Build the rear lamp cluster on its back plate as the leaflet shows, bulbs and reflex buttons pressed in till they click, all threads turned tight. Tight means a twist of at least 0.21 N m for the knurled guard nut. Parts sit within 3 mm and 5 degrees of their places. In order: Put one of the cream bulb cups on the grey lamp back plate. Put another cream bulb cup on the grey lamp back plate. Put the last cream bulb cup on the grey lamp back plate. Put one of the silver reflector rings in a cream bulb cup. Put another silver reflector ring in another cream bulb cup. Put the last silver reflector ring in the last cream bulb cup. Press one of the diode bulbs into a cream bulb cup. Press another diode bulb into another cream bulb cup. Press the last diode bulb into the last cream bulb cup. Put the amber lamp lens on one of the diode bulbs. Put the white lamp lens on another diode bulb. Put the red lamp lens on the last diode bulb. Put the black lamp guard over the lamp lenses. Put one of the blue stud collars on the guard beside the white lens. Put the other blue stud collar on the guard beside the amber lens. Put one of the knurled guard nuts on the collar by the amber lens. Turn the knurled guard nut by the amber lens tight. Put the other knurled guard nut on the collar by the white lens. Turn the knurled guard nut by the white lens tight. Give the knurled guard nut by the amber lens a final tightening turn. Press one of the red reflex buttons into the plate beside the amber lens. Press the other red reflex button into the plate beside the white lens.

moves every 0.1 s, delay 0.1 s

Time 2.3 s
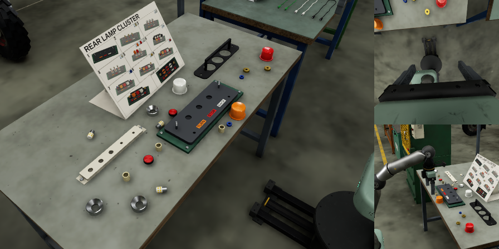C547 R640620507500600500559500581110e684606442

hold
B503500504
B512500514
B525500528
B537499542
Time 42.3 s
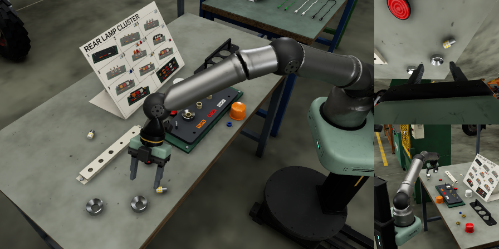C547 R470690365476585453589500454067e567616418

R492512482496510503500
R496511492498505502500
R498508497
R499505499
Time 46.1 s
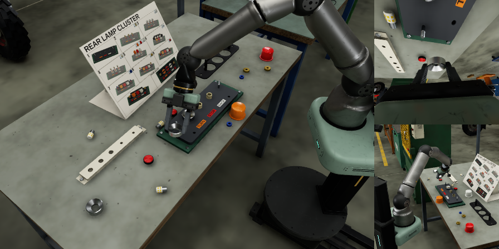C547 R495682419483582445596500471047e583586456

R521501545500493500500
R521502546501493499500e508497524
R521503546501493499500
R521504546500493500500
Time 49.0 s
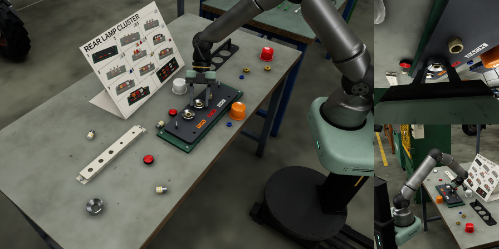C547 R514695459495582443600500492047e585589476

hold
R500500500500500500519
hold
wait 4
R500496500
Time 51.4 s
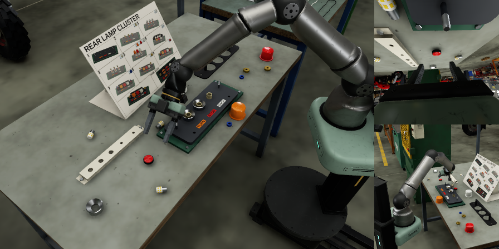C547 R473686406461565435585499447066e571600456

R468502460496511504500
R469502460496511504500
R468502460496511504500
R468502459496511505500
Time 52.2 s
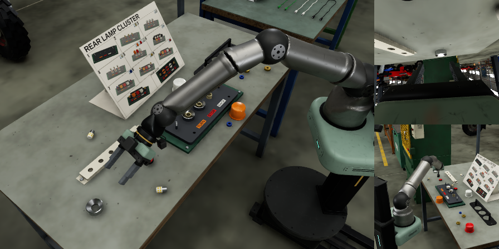C547 R445688370434552445564500423066e560623430

R472509466498510504500
R479511473498507504500
R487512481499504503500
R492510493
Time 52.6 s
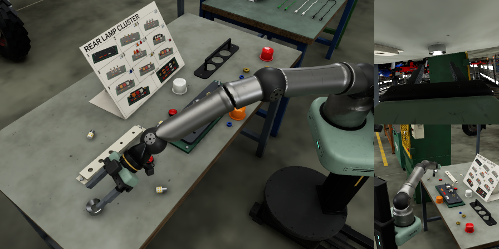C547 R435693357426546452554500416066e560642415

R498506497500501501500
R500504500
hold
hold
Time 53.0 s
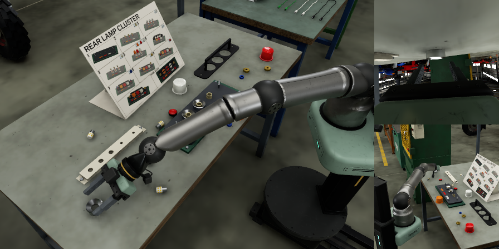C547 R434695356425546453553500415066e560645414

hold
R499505500
R499511500
R500513500
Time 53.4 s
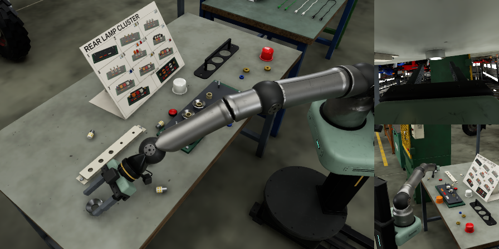C547 R433696356425546453553500415066e560647414

R500510501
R500506501
R500504500
hold
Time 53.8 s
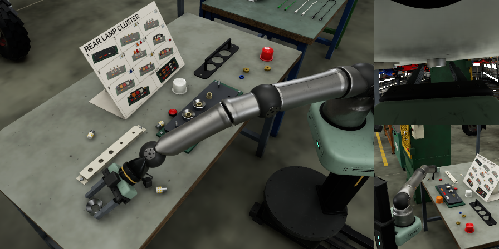C547 R434700356425546453553500415066e559649414

R500501500
hold
hold
R500500500500500500471
hold
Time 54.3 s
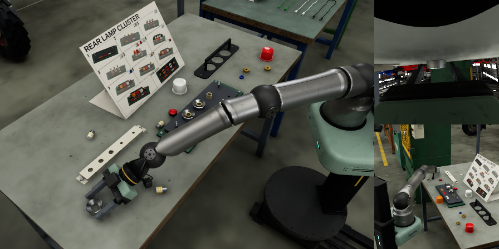C547 R434701356425546453553500415066e559649414

hold
hold
R500499500
R500492500
R501483502
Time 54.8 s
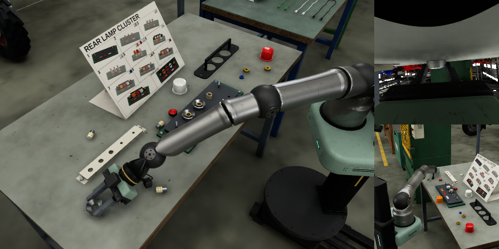C547 R434700356425546453553500415047e559648414

R505471507500498500500
R510463515500496500500
R518465525500492499500
R526474532500489499500
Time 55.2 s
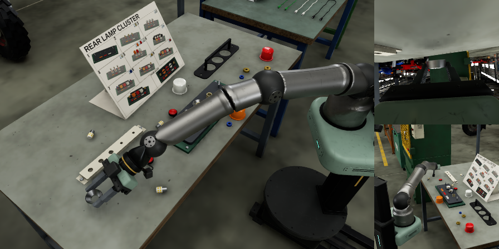C547 R437687360426545450556501417047e560629424

R530483537499487500500
R532491538499486500500
R532497539500486499500
R533500540500486499500
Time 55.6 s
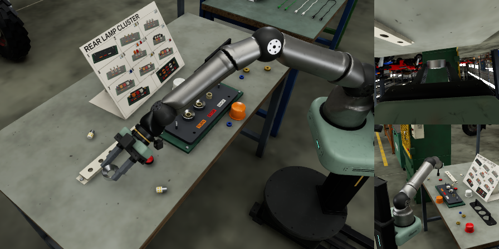C547 R449680376437545437571500429047e562615451

R533502541500486500500
R532502542500486500500
R532502541500486499500
R532503542500486499500
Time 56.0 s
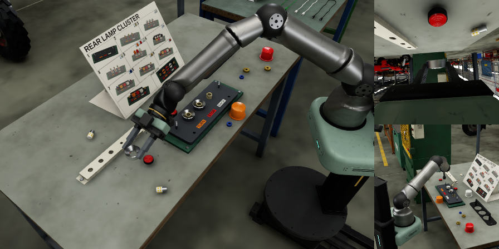C547 R464680394450545426583501445047e567608467

R532502542500486499500
R532502542500486499500
R531502542500487499500
R531503542500487499500
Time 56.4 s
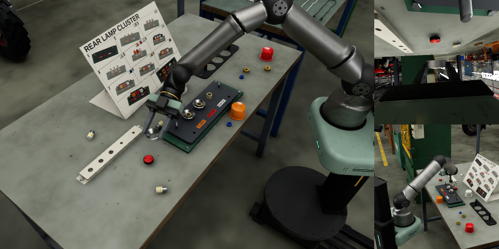C547 R478681412466545417593501463047e573605477

R532502542500486499500
R532502542500486499500
R532502542500486499500
R532502542500486499500
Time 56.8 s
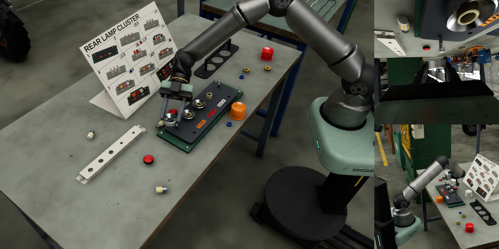C547 R492681430484546413598501482047e577604486

R532502542500486499500
R532502542500487500500
R532502542500487499500
R532503542500486499500
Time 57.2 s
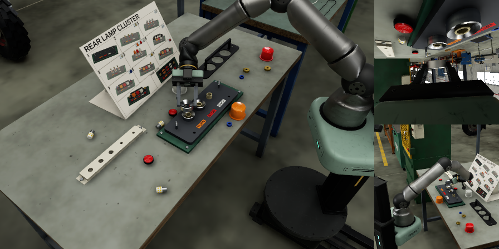C547 R506681447501546411600501501047e581604493

R532504542500486499500
R531505541500487499500
R528509537500488499500
R523512531500490499500
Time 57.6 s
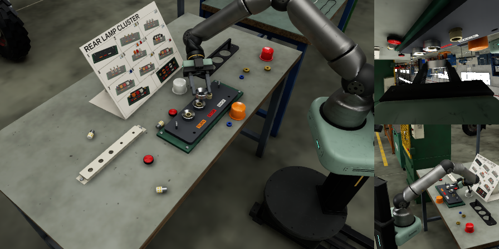C547 R520682465518546413598501521047e583607499

R515513521500493499500
R508512510
R503510503
R501506501
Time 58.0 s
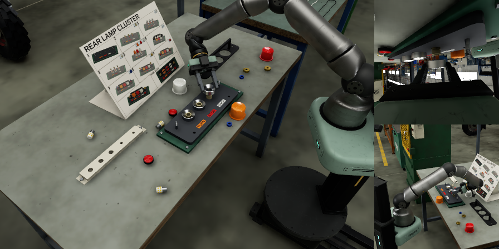C547 R525688472526545415596500529047e582611501

hold
R500500500500499500500
hold
hold
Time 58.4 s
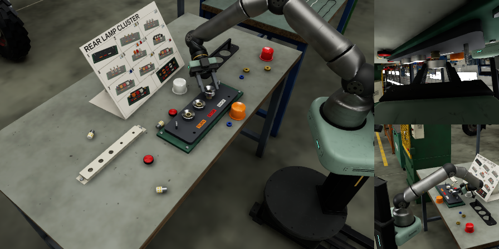C547 R525688472526545415596500530047e582611501

R500501500
R500502500
R500503500
R500504499
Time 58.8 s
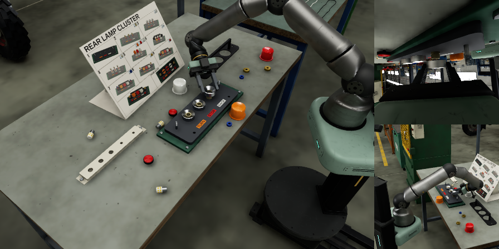C547 R525689472526545415596500530047e581612501

R500505499
R500505500
R500505501
R500504500e501503504
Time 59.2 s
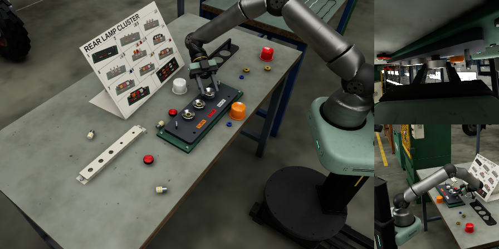C547 R525691472527545415595500530047e581613502

R500504500
R500505500
R500505500
R500504500
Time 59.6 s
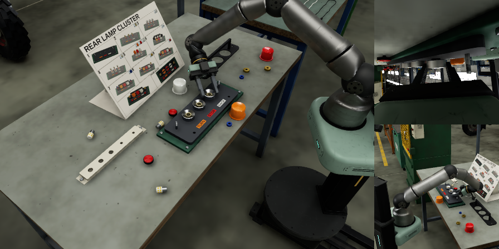C547 R525693472527545415595500530047e581614503

R500503500
hold
hold
R500501500500500500510
R500501500500500500509
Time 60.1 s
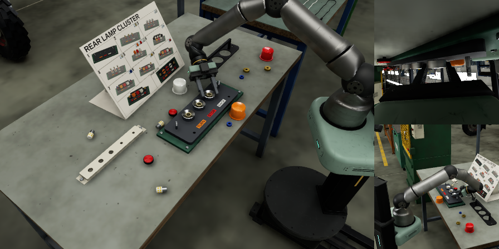C547 R525694472526545415596500530047e581615503

R500500500
hold
R500496500
R500489500
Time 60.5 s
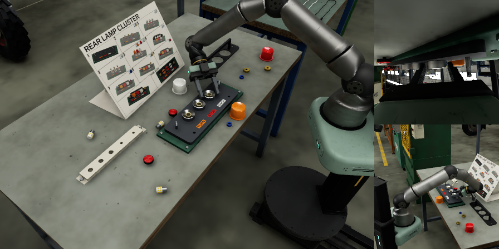C547 R525694472526545415596500530056e581614503

R496483498503499501500
R489480493507496503500
R480483486512492505500
R471491480517489507500
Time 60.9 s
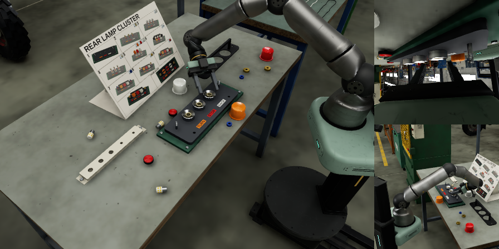C547 R522687470528552420594501534056e579609496

R465498476521488509500
R464502476521487510500
R464504476520486512500
R464506476520487513500
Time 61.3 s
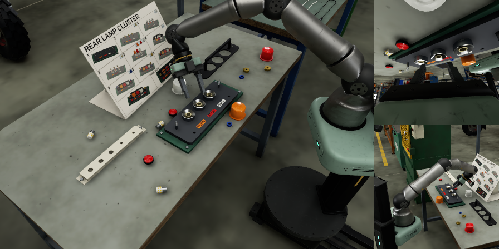C547 R507686460533577445586500551056e571608479

R464506476520487514500
R464507476519487515500
R464508476518487516500
R465509477516487517500
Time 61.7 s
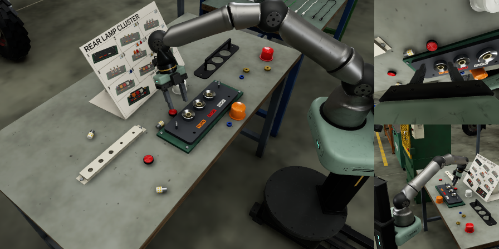C547 R491688450522595476574500567056e565610462

R469511480514488516500
R475513484512490513500
R482514488508493510500
R490513494504496506500
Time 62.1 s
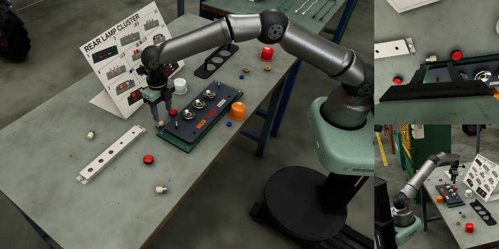C547 R479693441504600498561500579056e563611451

R496510499
R498507500
R500504500
hold
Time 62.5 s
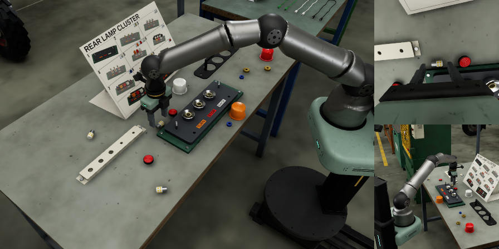C547 R477697440500600500560500580056e563613451

hold
hold
R500506500500500500496
R500512500
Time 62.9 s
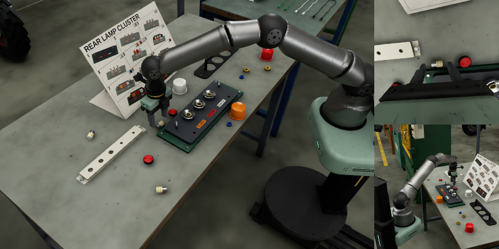C547 R477698440500600500560500580052e563613451

R500514500
R500512500
R500508500
R500504500
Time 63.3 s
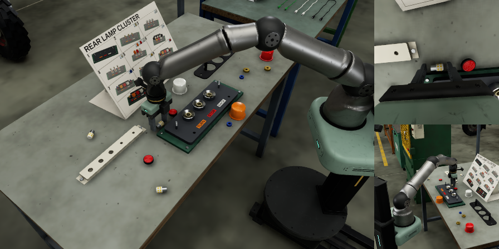C547 R477703440500600500560500580052e562615451

hold
hold
hold
R500500500500500500460
R500500500500500500460
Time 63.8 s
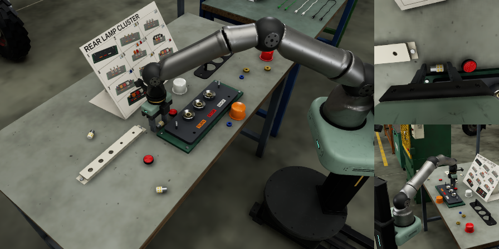C547 R477703440500600500560500580043e562615451

R500500500500500500466
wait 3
R500498501
R500494502
R498492509
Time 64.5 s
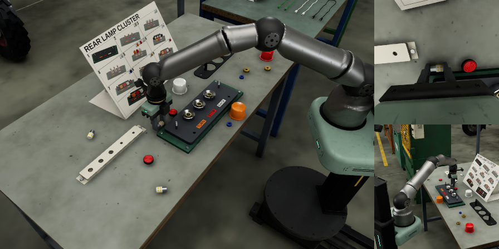C547 R477703441500600500560500580032e562614451

R496495519
R496501522
R498505516
R499506508
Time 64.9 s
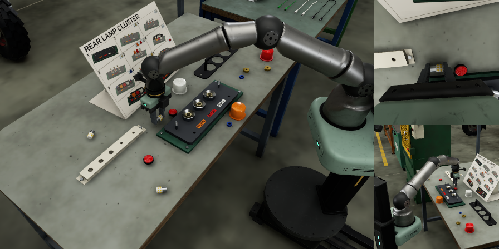C547 R476702448500600500560500580032e561616454

R500505503
hold
R500501500
hold
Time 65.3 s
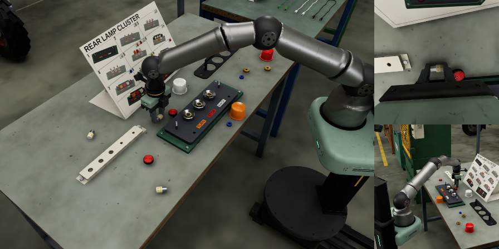C547 R475703449500600500560500580032e561616455

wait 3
R500500500500500500510
R500500500500500500508
R500499500
R500492500
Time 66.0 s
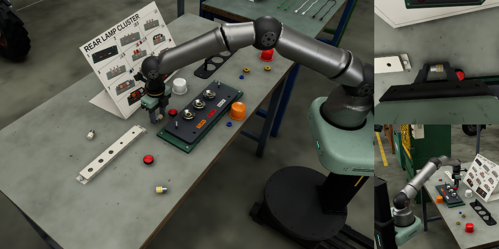C547 R475703449500600500560500580040e561616455

R500484500500501500500
R500478500498510497500
R501477500495519494500
R501484501492525493500
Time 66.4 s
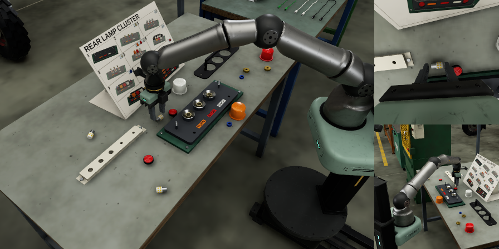C547 R475696449503600497568500574040e561616455

R501489501490529493500
R501494501489530493500
R501496500488529494500
R501497501488529496500
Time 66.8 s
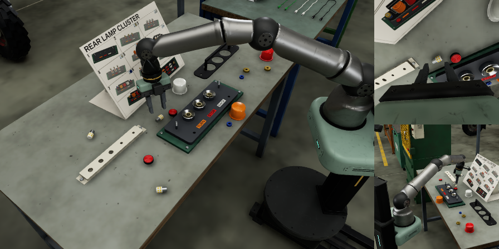C547 R476691449508598479592500538040e560619460

R501498501487530498500e510485523
R502498501487530499500
R502499501487530500500
R501499500487529502500
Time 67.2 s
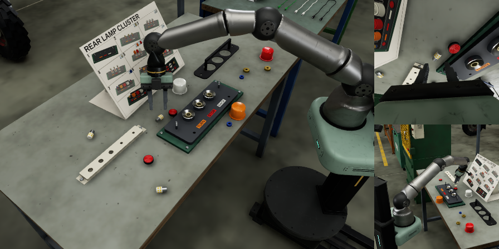C547 R477691450497591459600500493040e566611469

R501500502488529504500
R501503502489528504500
R501506500490525505500
R501510501493518504500
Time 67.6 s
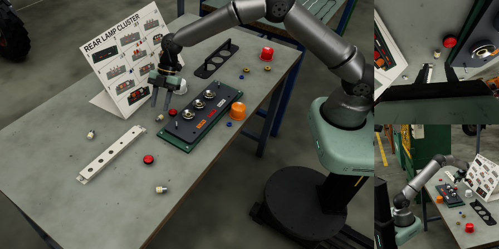C547 R477692450473582450588500452040e574601475

R501510501497510502500
R500508500499503501500
R500505499
R500502500500500500500
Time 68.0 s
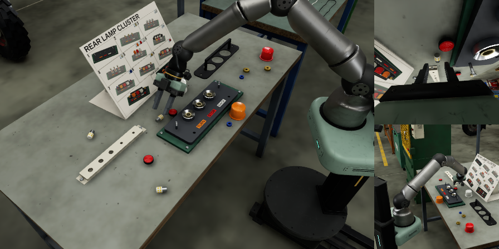C547 R477695450463579451580500440040e575601477

hold
hold
hold
R501507500500500500496
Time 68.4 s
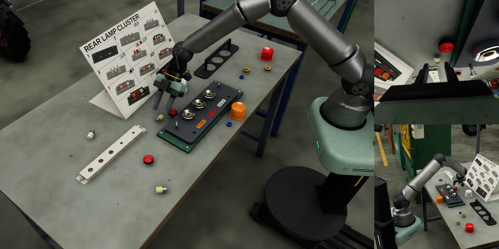C547 R477696450463579451580500440040e575601477

R502513499
R501514499
R501511499
R500507500
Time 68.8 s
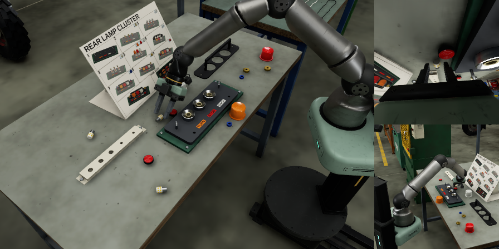C547 R478701450463579451580500440036e574603478

R500504500
hold
hold
hold
R500500500500500500472
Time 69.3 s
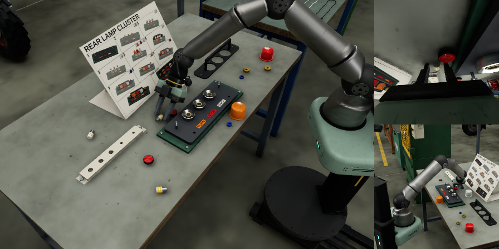C547 R478702450463579451580500440036e573604478

hold
hold
hold
R500496500
R501488500
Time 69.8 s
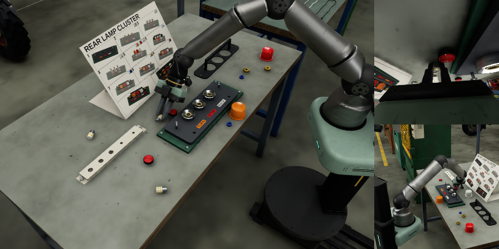C547 R478702450463579451580500440017e574603478

R505477503504498497500
R513468507510495493500
R521468510517493489500
R528474514523491486500
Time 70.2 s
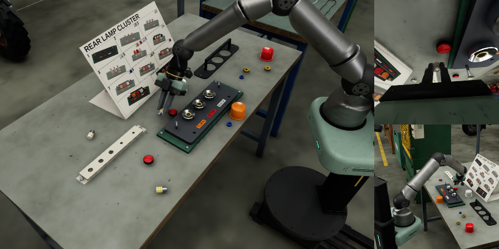C547 R482691452471586457583500444017e578594469

R532482516527490484500
R533488518529490484500
R533492518530490485500
R533494518531489486500e506493467
